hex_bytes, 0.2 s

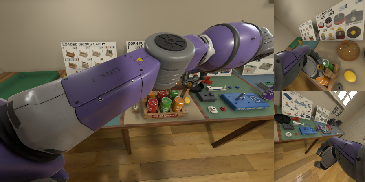R 498 213 -9, 0 100 0, 75 0 66, 22, tips 15 28 125, 23 65 125, 6 65 125, -10 40 66. L 258 284 348, 0 100 0, 82 0 -57, 17, tips 15 -30 124, 25 -61 125, 7 -62 125, -10 -40 59. Base. Head 29 44. Camera 482, 0 69 72, 100 0 0

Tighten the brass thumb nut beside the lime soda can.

800800800800800800C6780080080080080080080080080080080080080580A80B8007FE9E3FAC8008008008008008008008008008007F37EC800800800800800
